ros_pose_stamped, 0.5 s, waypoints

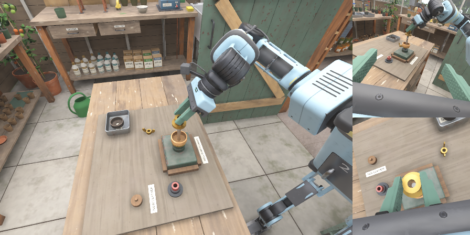R 497 -416 216, 57 -21 -79, -36 -93 -2, 29. L 413 92 293, 15 -99 -7, -99 -15 0, 110. Base. Camera 677 -74 604, -31 -63 -71, -90 44 1
right_pose: {position: {x: 0.4967, y: -0.4162, z: 0.2163}, orientation: {x: 0.930, y: -0.177, z: 0.318, w: 0.051}}
right_gripper: {position: 0.0291}
left_pose: {position: {x: 0.4128, y: 0.0922, z: 0.2929}, orientation: {x: 0.555, y: -0.476, z: 0.518, w: 0.443}}
left_gripper: {position: 0.1100}
base: {forward: 0.0000, left: 0.0000, turn_left: 0.000}

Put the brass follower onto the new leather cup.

right_pose: {position: {x: 0.4962, y: -0.4168, z: 0.1770}, orientation: {x: 0.930, y: -0.177, z: 0.319, w: 0.051}}
right_gripper: {position: 0.0000}
left_pose: {position: {x: 0.4127, y: 0.0922, z: 0.2929}, orientation: {x: 0.555, y: -0.476, z: 0.518, w: 0.443}}
base: {forward: 0.0004, left: 0.0002, turn_left: 0.000}
